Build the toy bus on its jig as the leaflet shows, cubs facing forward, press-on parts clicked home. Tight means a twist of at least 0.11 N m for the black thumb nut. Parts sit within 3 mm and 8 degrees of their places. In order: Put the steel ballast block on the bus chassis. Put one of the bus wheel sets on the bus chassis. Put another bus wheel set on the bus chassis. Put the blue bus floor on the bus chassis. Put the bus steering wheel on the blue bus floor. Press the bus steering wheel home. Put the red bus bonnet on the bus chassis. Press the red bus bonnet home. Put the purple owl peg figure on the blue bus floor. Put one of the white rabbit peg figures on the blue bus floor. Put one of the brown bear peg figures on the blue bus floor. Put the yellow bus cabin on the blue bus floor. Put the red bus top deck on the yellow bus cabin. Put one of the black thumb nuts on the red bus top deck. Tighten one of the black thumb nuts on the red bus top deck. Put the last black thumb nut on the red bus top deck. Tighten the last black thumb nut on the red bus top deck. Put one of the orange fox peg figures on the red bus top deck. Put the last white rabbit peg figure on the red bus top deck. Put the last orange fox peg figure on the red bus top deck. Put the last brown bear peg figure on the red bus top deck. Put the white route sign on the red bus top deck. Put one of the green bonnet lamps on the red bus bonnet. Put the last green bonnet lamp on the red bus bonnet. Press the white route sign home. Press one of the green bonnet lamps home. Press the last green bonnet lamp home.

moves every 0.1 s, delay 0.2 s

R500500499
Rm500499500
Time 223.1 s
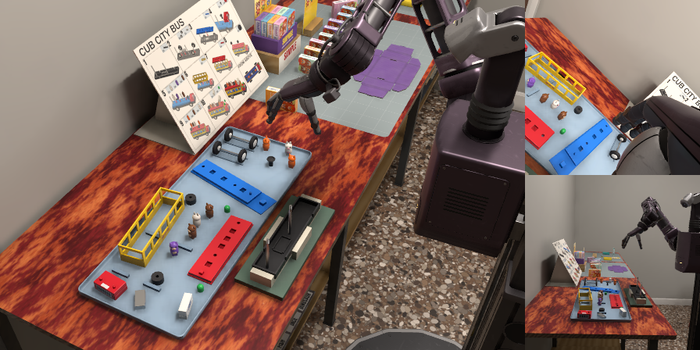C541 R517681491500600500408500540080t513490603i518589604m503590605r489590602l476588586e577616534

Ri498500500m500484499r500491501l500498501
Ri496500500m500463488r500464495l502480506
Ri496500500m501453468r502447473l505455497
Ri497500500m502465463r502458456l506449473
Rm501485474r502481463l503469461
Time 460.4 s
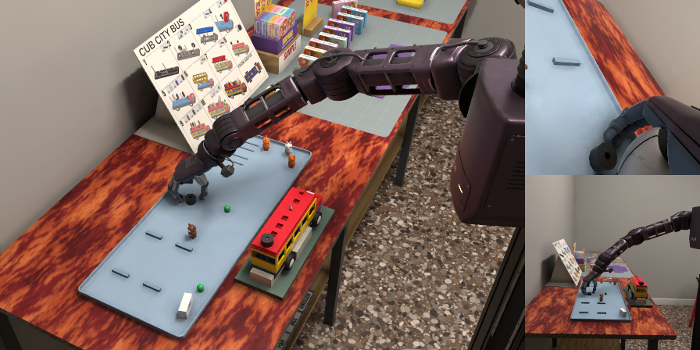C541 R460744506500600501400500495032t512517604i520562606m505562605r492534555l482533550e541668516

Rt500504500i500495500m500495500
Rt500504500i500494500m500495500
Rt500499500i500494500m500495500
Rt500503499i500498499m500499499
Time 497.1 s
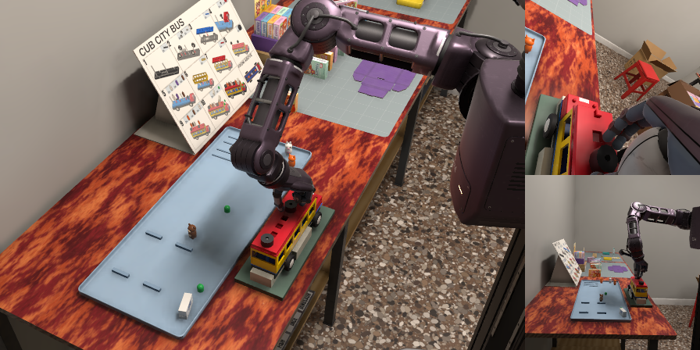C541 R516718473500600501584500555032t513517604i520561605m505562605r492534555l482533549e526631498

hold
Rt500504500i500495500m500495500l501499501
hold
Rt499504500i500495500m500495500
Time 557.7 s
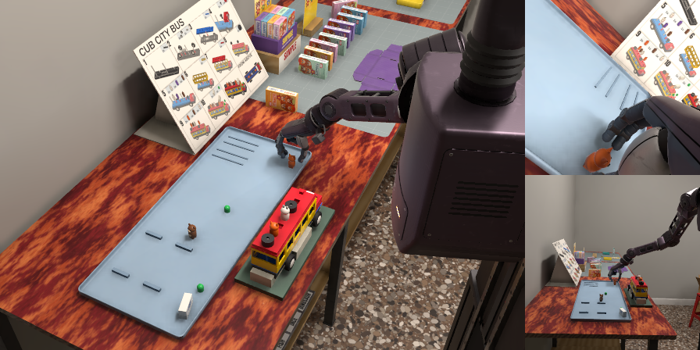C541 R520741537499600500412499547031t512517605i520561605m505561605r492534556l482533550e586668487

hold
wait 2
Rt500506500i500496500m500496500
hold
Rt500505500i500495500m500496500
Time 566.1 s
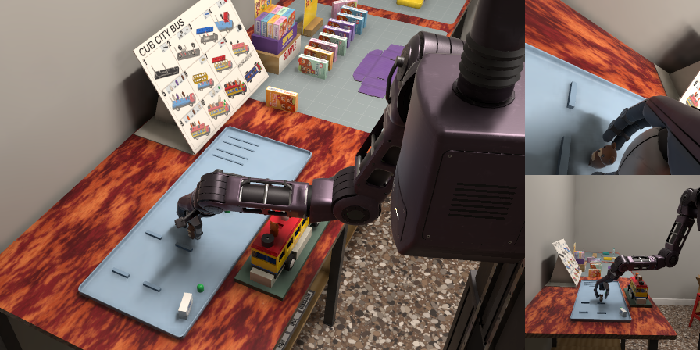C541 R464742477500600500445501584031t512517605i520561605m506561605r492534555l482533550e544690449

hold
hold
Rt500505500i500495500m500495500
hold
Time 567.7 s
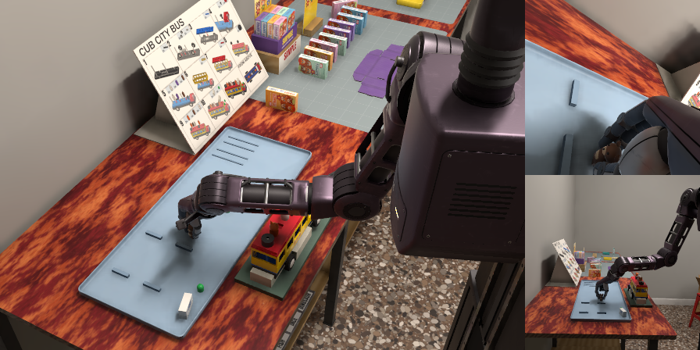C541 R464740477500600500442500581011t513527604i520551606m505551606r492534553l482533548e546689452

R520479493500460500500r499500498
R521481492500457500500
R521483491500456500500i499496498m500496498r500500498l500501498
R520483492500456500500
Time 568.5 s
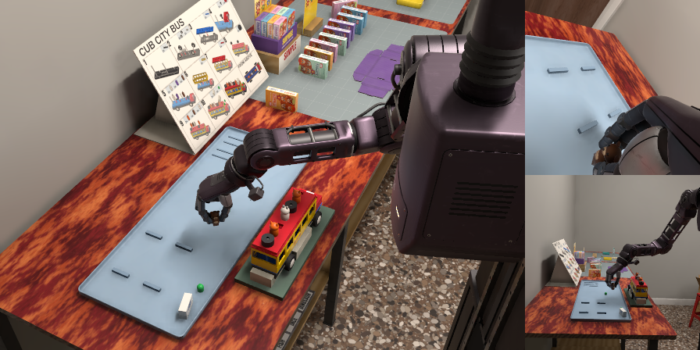C541 R479726471500600501401500488011t513527605i520551605m505550605r492534549l482534545e567673487

R520485493499457499500
R520485493500457499500
R520485493500457500500
R520485493499456500500
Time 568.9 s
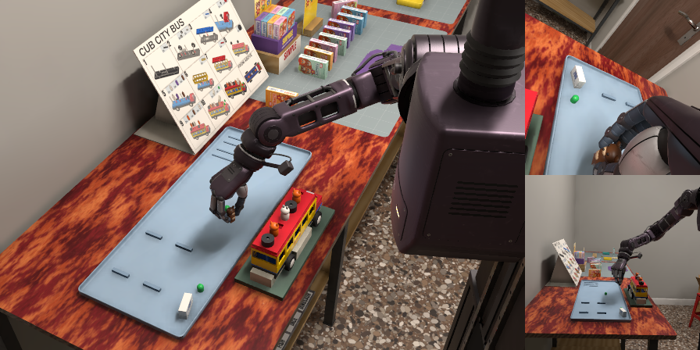C541 R486721469501600501419501441011t513527605i520551605m505550605r492535549l482535544e565659499

R520485493499456500500
R520485492499456500500
R520485492500456500500
R519485492500456499500e481492503
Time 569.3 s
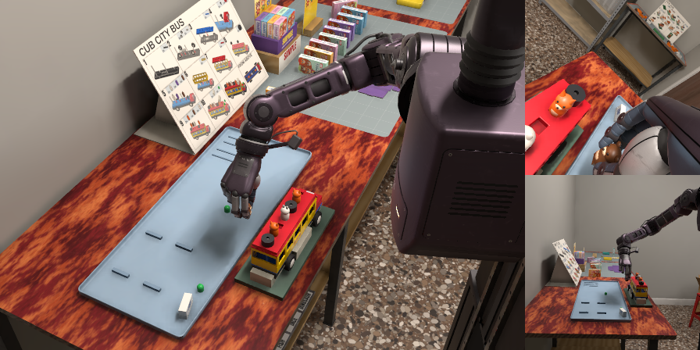C541 R495715466500600501472501404011t513527605i520551605m505550605r492535549l482535544e560652504

R519486492500456499500e477485505
R519487493500457499500e476481506
R520489493500457499500e476482504
R520491493500457499500e474481503
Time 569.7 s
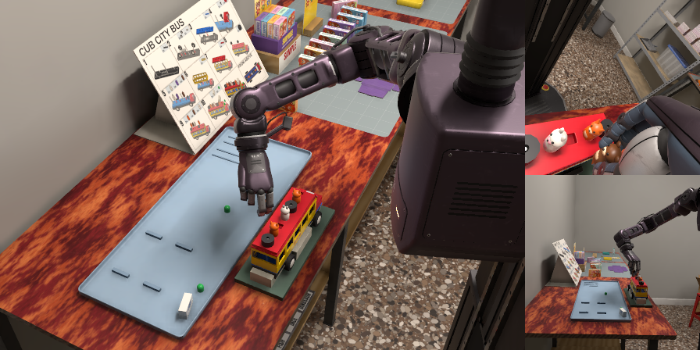C541 R503710463500600501530501405011t513527605i520551605m505550605r492535549l482535544e553647505

R516500494500465499500e475482501
R509514497500479500500e480491498
R504520498500491500500e488499497
R502514499500497500500
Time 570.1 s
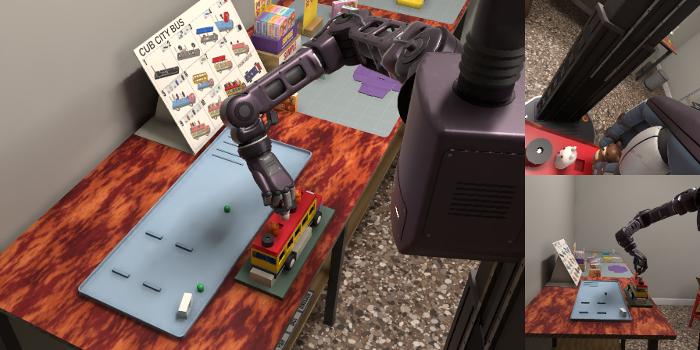C541 R510710461500600500570500429011t513527605i520551605m505550605r492535549l482535544e543641505

hold
hold
hold
hold
hold
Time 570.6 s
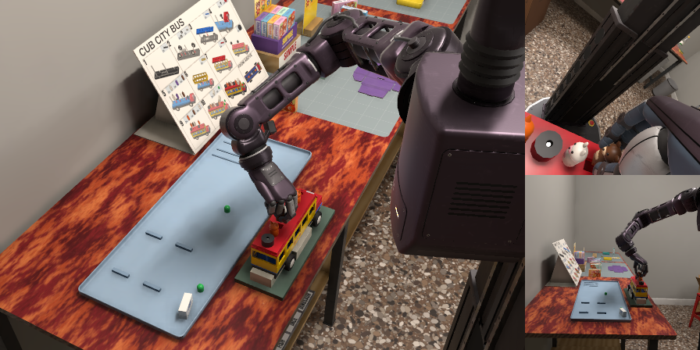C541 R510713461500600500572500431011t513527605i520551605m505550605r492535549l482535544e542641505

R499500499
hold
hold
R500499499
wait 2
R501502499
R501505499500499500500
R501507498500498500500e495500498
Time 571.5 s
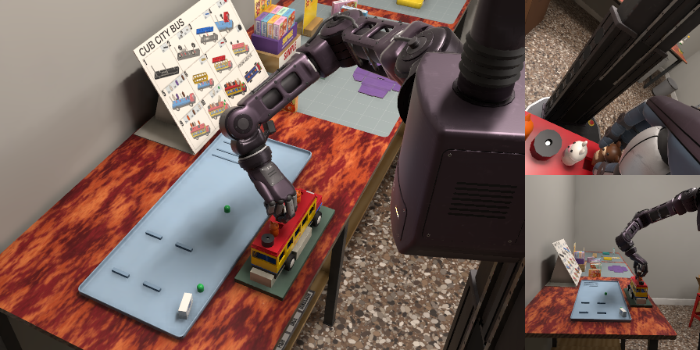C541 R510713461500600500572500431011t513527605i520551605m505550605r492535549l482535544e542642505

R500507498500498500500e493499498
R500507499500498500500e494498499
R500507499e496500499
R500507499e496499499
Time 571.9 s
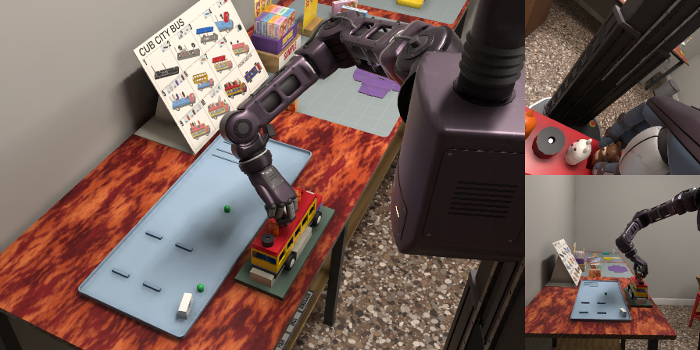C541 R510716461500600500573500432011t513527605i520551605m505550605r492535549l482535544e540642504

R500507499
hold
hold
Rt499508498r500501499
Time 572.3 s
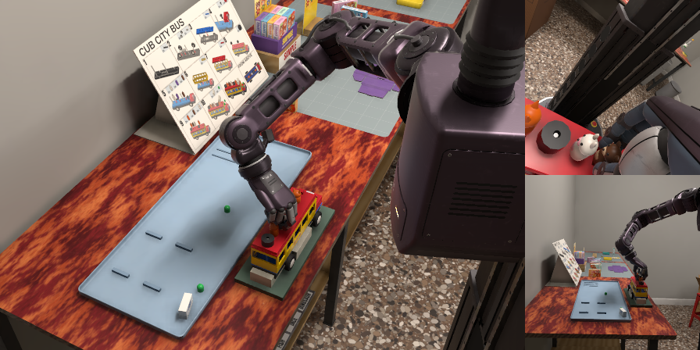C541 R510719461500600500574500433011t513527605i520551605m505550605r492535549l482535544e538642504

hold
hold
Rt500504499i500498499m500498499
R500499499t501500500i500501500m500499500r500499500e498496501
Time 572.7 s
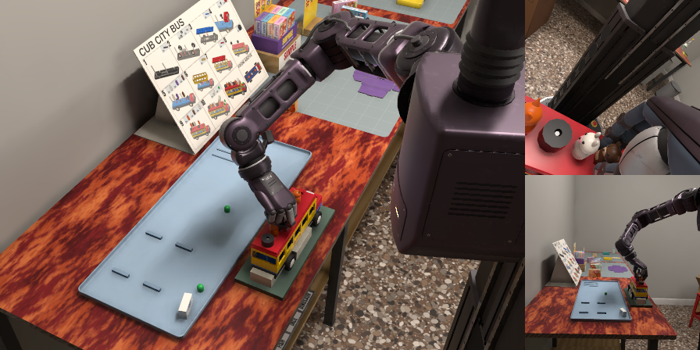C541 R510719461500600500574500433011t512526605i520550605m505550605r492536548l482535544e538642504

Rt501498500i500502500m500502500e497494501
R500497499t500496500i500504500m500504500
R501491499t500490499i500510500m500512499r500500502l500500501
R500483499t500481500i500520501m500521500l500498502
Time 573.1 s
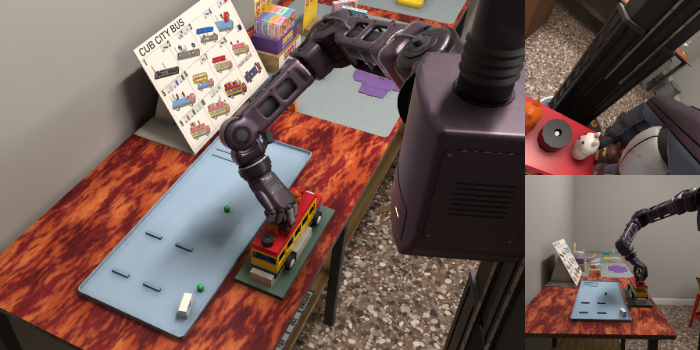C541 R510719461500600500574500433015t513524605i520552605m505552605r492535548l482535544e538640504

R496472496500503500500t500484500i500517500r500499505l500499502e499483505
R490467492500507500500t500490500m500510500r500499503l501498503e498481505
R480476485500513500500e492490500
R473492479500518500500t500499500i500501500r500500502l501499502e486502494
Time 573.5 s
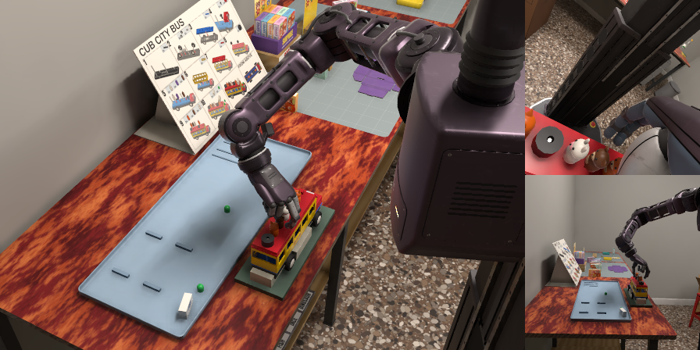C541 R510713461500600500574500432048t513509605i520569606m506570605r492534550l481534545e538637505

R468507475500521500500
R466514475500521500500r500500502l500500502
R466517476500521500500r500500502
R467518476500521500500
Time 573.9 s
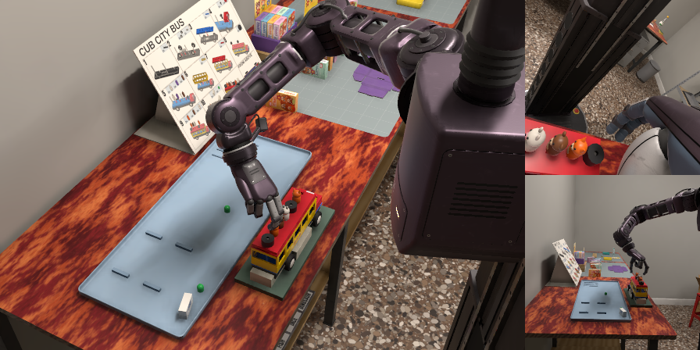C541 R500708454500600500557500418054t512506605i520573605m506573605r492534554l482532548e533636503

R468519475500522501500
R468519475500522501500
R467519475500521501500
R467519476500521501500
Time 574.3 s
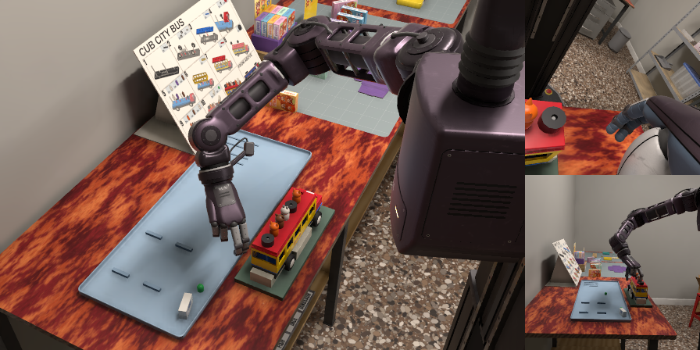C541 R485716443501600500527500404054t512506605i520573605m506573605r492534555l482532550e524644496

R467521475500522501500
R468522476500521501500
R473525479500518501500
R479525484501514501500
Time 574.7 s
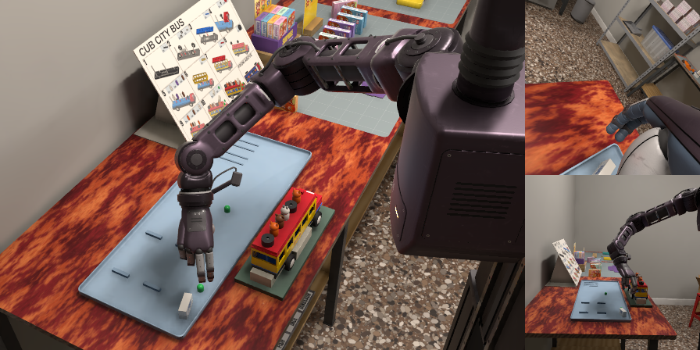C541 R473723435501600500502500400054t512506605i520573605m506573605r492534556l482532550e519649489

R488517490501509500500
hold
hold
R501500500500500501500
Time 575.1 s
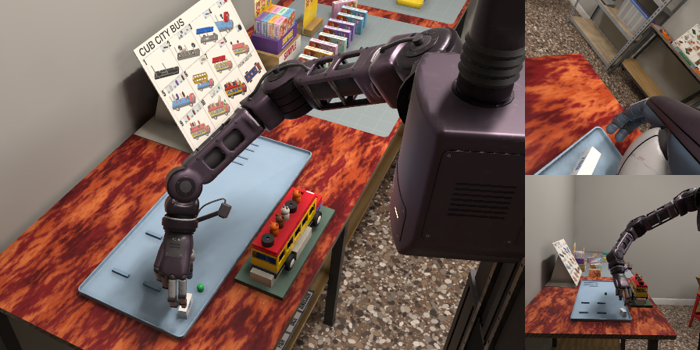C541 R464732428501600500481500402054t512506605i520573605m506573605r492534556l482532550e515655481

hold
hold
R501512500
R501524500500499501500
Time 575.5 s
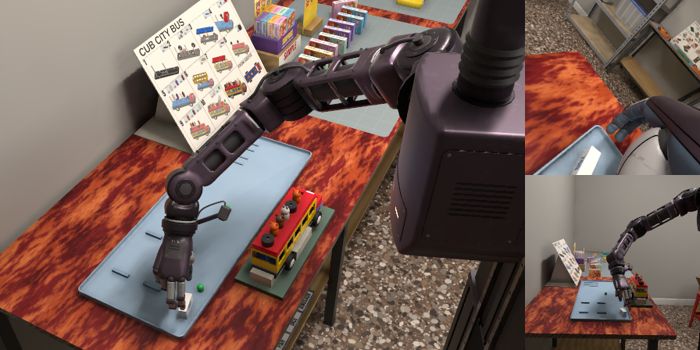C541 R464732428500600500481500402054t512506605i520573605m506573605r492534556l482532550e515655481

R501527500
R500520499
R501510499
hold
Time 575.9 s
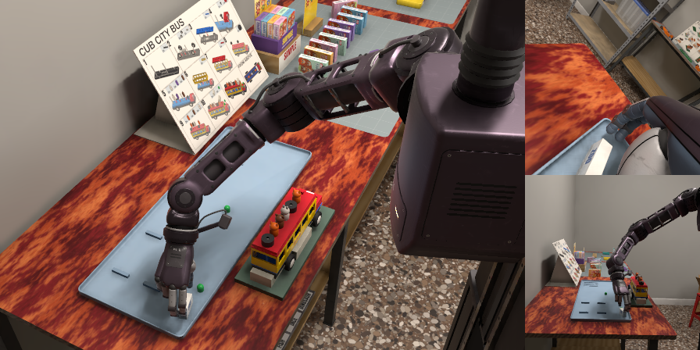C541 R464739429500600500482500402054t512506605i520573605m506573605r492534556l482532550e515660477

hold
hold
hold
Rt500504500i500495500m500495500
hold
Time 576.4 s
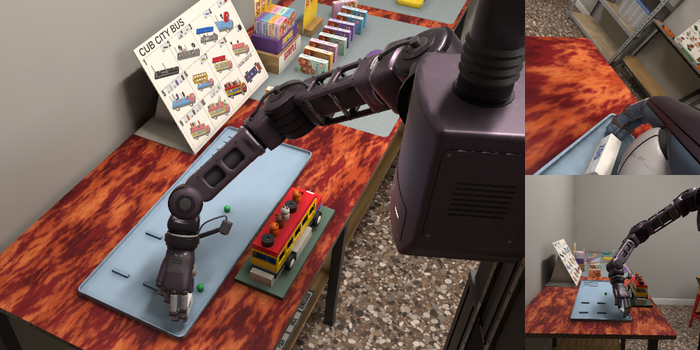C541 R464742429499600500482500402054t512506605i520573605m506573605r492534556l482532550e515661475

Rt500504500i500495500m500495500
Rt500504500i500495500m500495500
Rt500504500i500495500m500495500
Rt500504500i500495500m500495500
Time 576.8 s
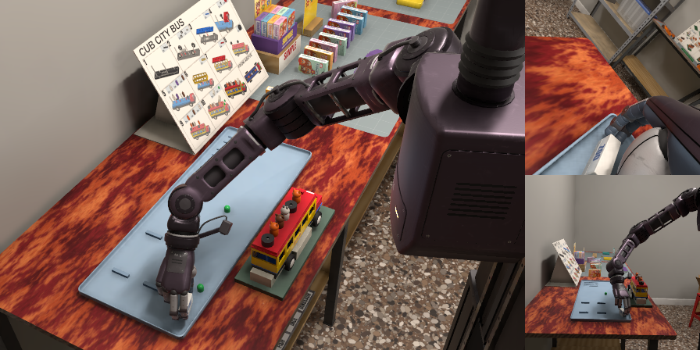C541 R464742429499600500482500402044t513510605i520567605m506567605r492534556l482532550e515661475

Rt500501500i500499500m500499500
Rt500506499i499498499m500498499r500500499l500501500
Rt501509499r500500497l501500498
Ri500496500m500496499
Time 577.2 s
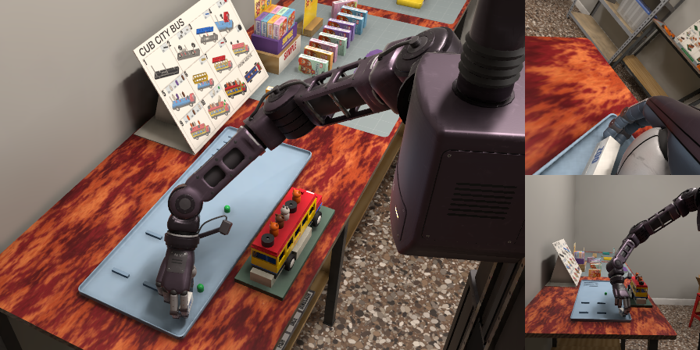C541 R464742429499600500482500402042t512510605i520564605m506564605r492534555l482532550e515661475

R500494499l501500498
R501483499i500495500r500500498l500500498
R505469504500501500500t500508499r500500498l500500498e502478523
R513457511500502500500
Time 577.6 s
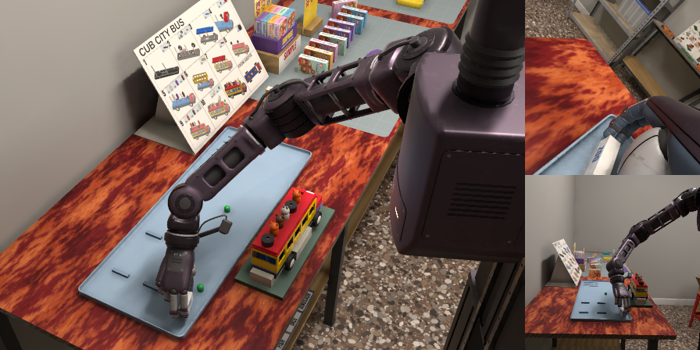C541 R464741429499600500482500402040t513512604i520564606m506564605r492534553l483533547e515661476

R522454520500504500500r500500498l500501498
R531460528500506500500
R537469533500507499500
R540475536500507499500r500501499l500501499
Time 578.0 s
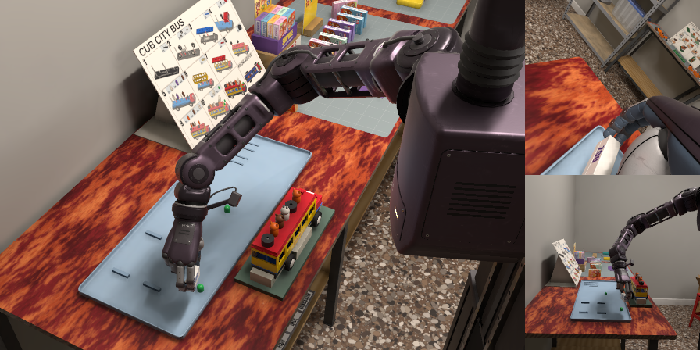C541 R471723436499600500477500403040t513512604i520564605m506564605r492533550l482533545e522648492

R541479537500509499500
R541481538500514499500
R541481538500522499500
R540482537500531500500r499501499
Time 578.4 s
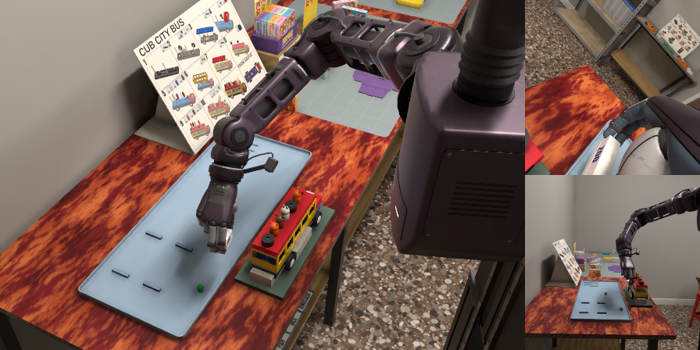C541 R487714451499600501464500407040t513512604i520564605m506564605r492534549l482534544e541637506

R534483531500534500500
R525487521499530500500
R517492514499524499500
R513494512500521499500
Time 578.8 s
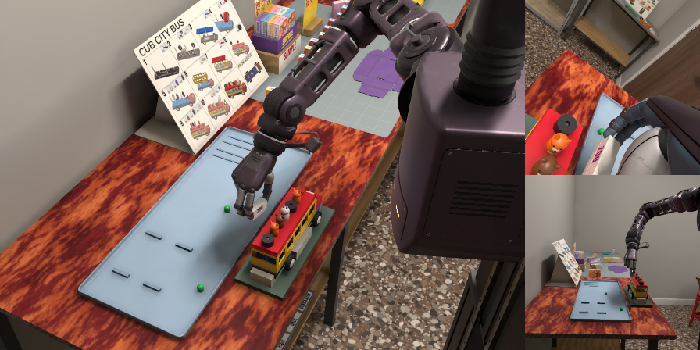C541 R501708464499600500430500429040t513512604i520564605m506564605r491535548l482534544e560626512

R512495511500519499500
R512495510500519500500
R512494510500520500500
R513494511500521500500
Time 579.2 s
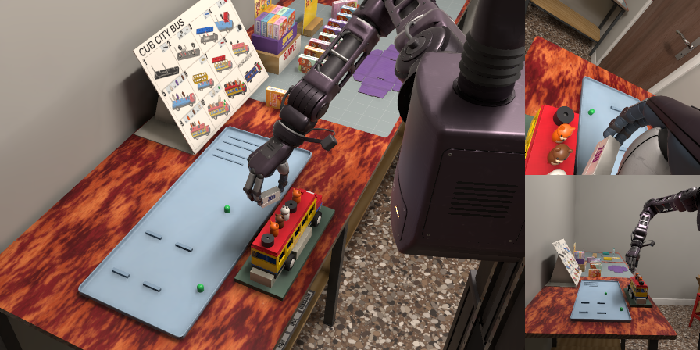C541 R506706469500600500413500450040t513512604i520564605m506564605r491535548l482534544e567620512

R515492514500526500500
R519490518500534500500
R523490522500540500500e524488497
R525492523500542500500
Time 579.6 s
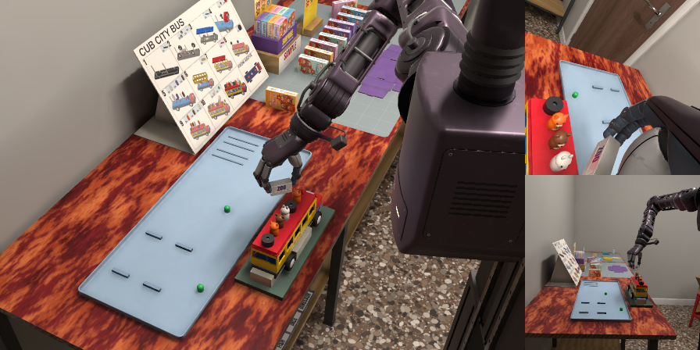C541 R511703473500600500403500477040t513512604i520564605m506564605r491535548l482534544e571616512

R523501522500539500500
R520516519500534500500
R513528513500524500500
R506533506500513500500
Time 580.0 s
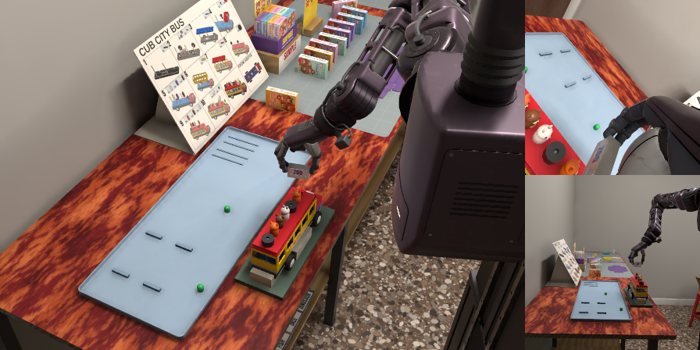C541 R521703483500600500406500535040t513512604i520564605m506564605r491535548l482534544e578613511

R501526501
R500514499
hold
hold
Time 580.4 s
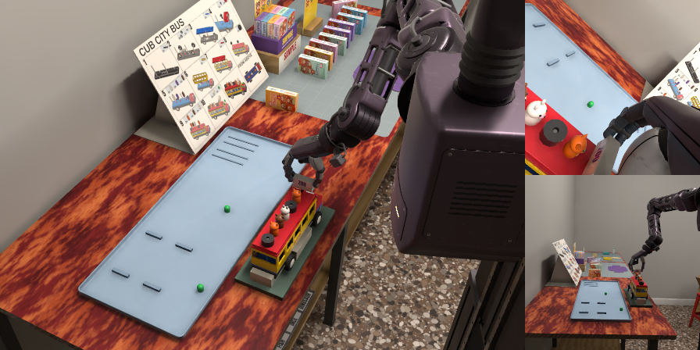C541 R523713485500600500411500545040t513512604i520564605m506564605r491535548l482534544e571620512

hold
R498501500
R497503500
R497505500
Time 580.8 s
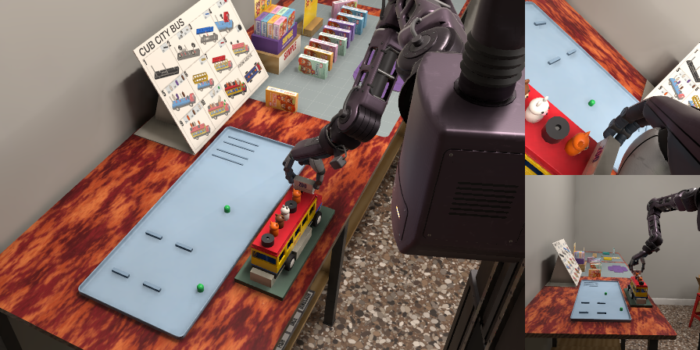C541 R523713485500600500411500545040t513512604i520564605m506564605r491535548l482534544e571620512

R498505500
R499505500
R499505499
hold
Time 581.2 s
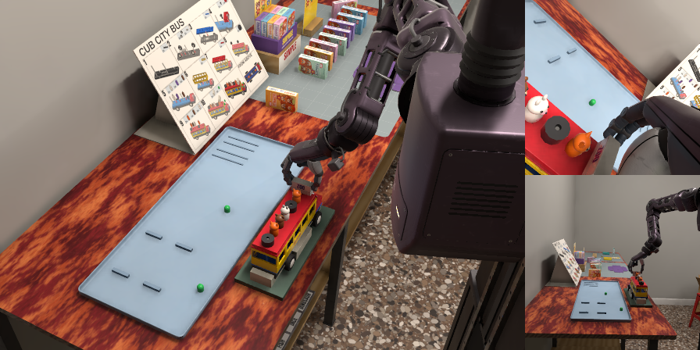C541 R522715486500600500411500545040t513512604i520564605m506564605r491535548l482534544e570621512

R500502499
hold
hold
hold
